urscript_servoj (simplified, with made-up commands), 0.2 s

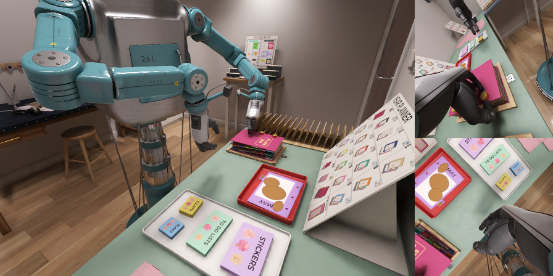R joints 67 27 -86 103 71 -74 154, 389 3 131, -15 77 -62, 12 -61 -79, 30, tips 15 24 125, 21 70 126, 4 69 126. L joints 12 62 -38 109 76 -44 -37, 357 272 51, -1 1 -100, -49 87 1, 16, tips 17 -25 106, 18 -68 108, 7 -43 71. Torso joints 386. Base. Camera 794 -447 427, -63 64 -44, 72 69 -2
right: servoj([1.1719, 0.4633, -1.5019, 1.7908, 1.2441, -1.2887, 2.6854])
right: rq_move(175)
right: set_thumb([0.015, 0.024, 0.125])
right: set_index([0.021, 0.070, 0.126])
right: set_middle([0.004, 0.069, 0.126])
left: servoj([0.2114, 1.0906, -0.6587, 1.8949, 1.3226, -0.7633, -0.6526])
left: rq_move(214)
left: set_thumb([0.017, -0.025, 0.106])
left: set_index([0.018, -0.068, 0.108])
left: set_middle([0.007, -0.043, 0.071])
set_torso([0.386])
set_base([0.000, 0.000, 0.0000])

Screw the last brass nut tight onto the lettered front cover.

right: servoj([1.1714, 0.4631, -1.5027, 1.7906, 1.2428, -1.2885, 2.6860])
right: set_index([0.021, 0.069, 0.126])
right: set_middle([0.004, 0.070, 0.126])
left: servoj([-0.0827, 0.9647, -0.3730, 2.0463, 0.8066, -0.7943, -0.0258])
left: rq_move(212)
left: set_thumb([0.018, -0.025, 0.106])
left: set_middle([0.007, -0.044, 0.074])
